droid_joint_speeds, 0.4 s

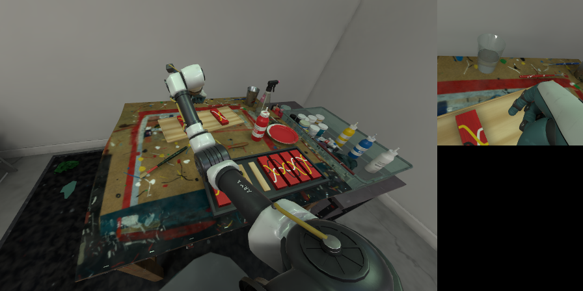R joints 69 11 63 -12 -86 52, 713 -386 136, 26 16 -95, 54 -84 1, 36, tips 15 11 124, 15 81 125, 6 43 74, -10 41 66, -21 40 60. Torso joints 211. Base. Head -39 37. Camera 128 -57 510, 52 -50 -69, -62 -78 10

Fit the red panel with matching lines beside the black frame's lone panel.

[-0.05, -0.28, -0.35, -0.80, 0.11, 1.46, 0.63, 0.000, 0.000, 0.000, 0.000, 0.000, 0.000, 0.000, 0.000, 0.000, 0.000, 0.000, 0.000, 0.000, 0.000, 0.000, 0.000, 0.000, 0.000, 0.000, 0.00, 0.00]
